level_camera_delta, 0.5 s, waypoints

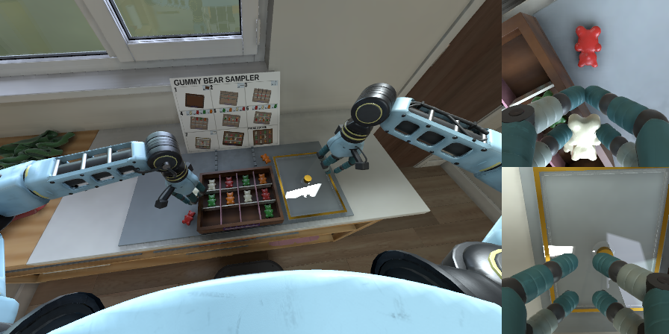R 253 435 301, 0 100 0, -99 0 -11, 11, tips 19 -13 131, 19 14 131, -19 14 131, -19 -14 131. L -194 503 227, -2 100 -2, -94 -1 35, 0, tips 19 6 131, 19 -7 131, -19 -19 131, -19 17 131. Base. Camera 593, 0 83 56, 100 0 0

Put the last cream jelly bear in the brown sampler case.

R500500500500500500501t500500500i500499500m500500500r500500500 L620500443456445504500t500498499i500504499m500505499r500496499 B500500500
